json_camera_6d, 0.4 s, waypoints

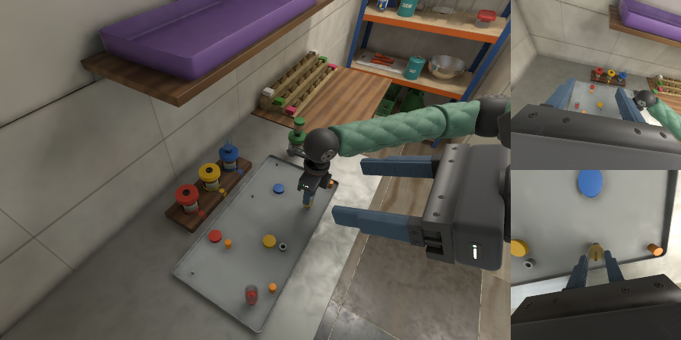R 166 81 828, 1 69 73, 54 -61 58, 31. L 118 22 305, -72 -4 69, 57 -61 56, 75. Base. Camera 725, -1 -69 -73
{"right": {"position": [0.166, 0.081, 0.828], "rotation": [-0.843, -0.387, 0.374, 0.538, -0.614, 0.577], "gripper": 0.031}, "left": {"position": [0.118, 0.022, 0.305], "rotation": [-0.400, -0.794, -0.459, 0.569, -0.607, 0.555], "gripper": 0.075}, "base": [0.000, 0.000, 0.000]}

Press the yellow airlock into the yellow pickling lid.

{"right": {"position": [0.164, 0.072, 0.819], "rotation": [-0.838, -0.389, 0.382, 0.545, -0.615, 0.570], "gripper": 0.021}, "left": {"position": [0.118, 0.022, 0.305], "rotation": [-0.399, -0.794, -0.459, 0.569, -0.607, 0.555], "gripper": 0.075}, "base": [0.000, 0.000, 0.000]}
